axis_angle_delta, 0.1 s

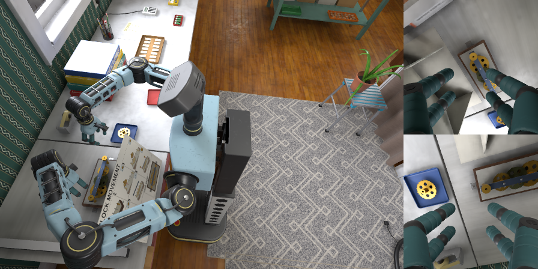R 530 -79 229, -1 -1 -100, 23 97 -1, 42, tips 19 -28 132, 19 30 132, -19 30 132, -19 -31 132. L 516 174 268, -1 0 -100, 88 -48 -1, 42, tips 19 28 132, 19 -30 132, -19 -30 132, -19 30 132. Base. Camera 59 430 1166, -1 -53 -85, -99 -9 7

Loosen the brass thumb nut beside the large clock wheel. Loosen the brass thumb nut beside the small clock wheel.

right position: 0.6 1.3 -3.4; rotation: 0.72 -0.40 0.57 0.9; gripper: 3.6; thumb: 0.0 0.3 -0.1; index: 0.0 -0.5 -0.1; middle: 0.0 -0.5 -0.1; ring: 0.0 0.6 -0.1
left position: -0.2 -0.7 -4.6; rotation: 0.04 -0.15 -0.99 3.1; gripper: 3.6; thumb: 0.0 -0.3 -0.1; index: 0.0 0.5 -0.1; middle: 0.0 0.5 -0.1; ring: 0.0 -0.5 -0.1
base: 0.0 0.0 0.0
